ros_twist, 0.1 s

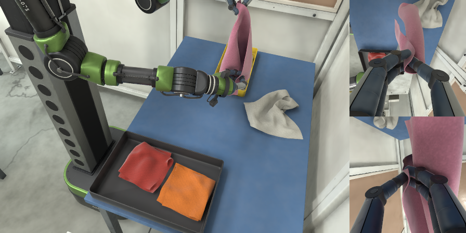R 619 67 257, 35 87 -34, -93 37 -1, 0, tips 0 -6 146, 12 3 147, -12 4 148. L 567 102 482, 14 -9 -99, 99 6 14, 0, tips 0 5 146, 12 -2 147, -12 -3 147. Base. Camera 687 -691 892, -25 61 -75, 93 38 0

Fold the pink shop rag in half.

right_twist: {linear: {x: -0.001, y: -0.036, z: -0.011}, angular: {x: -0.18, y: -0.02, z: 0.00}}
right_gripper: {position: 0.000}
right_thumb: {thumb_x: 0.000, thumb_y: 0.000, thumb_z: 0.000}
right_index: {index_x: 0.000, index_y: 0.000, index_z: 0.000}
right_middle: {middle_x: 0.000, middle_y: 0.000, middle_z: 0.000}
left_twist: {linear: {x: -0.003, y: 0.012, z: -0.019}, angular: {x: 0.01, y: -0.03, z: 0.00}}
left_gripper: {position: 0.000}
left_thumb: {thumb_x: 0.000, thumb_y: 0.000, thumb_z: 0.000}
left_index: {index_x: 0.000, index_y: 0.000, index_z: 0.000}
left_middle: {middle_x: 0.000, middle_y: 0.000, middle_z: 0.000}
cmd_vel: {linear: {x: 0.000, y: 0.000}, angular: {z: 0.00}}
